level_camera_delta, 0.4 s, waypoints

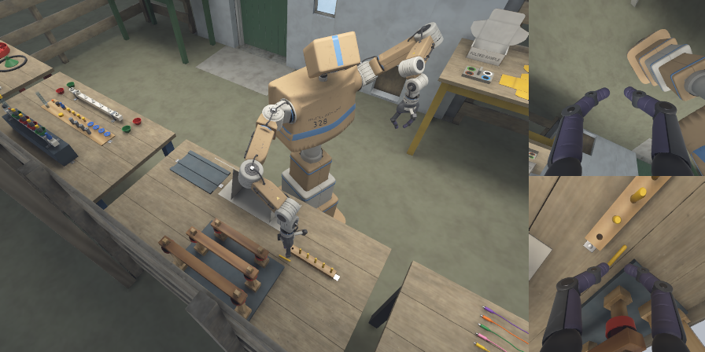R 50 1269 563, -1 100 -9, 14 -9 -99, 22, tips 0 -20 146, 0 19 146. L 610 996 1060, 5 100 0, -100 5 -3, 20, tips 0 19 146, 0 -18 147. Base. Camera 2200, -3 79 61, 100 4 0

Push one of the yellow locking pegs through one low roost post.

R489516498508533498501t500500500i500500500 L500500500500500500501t500500500i500500500 B500500500
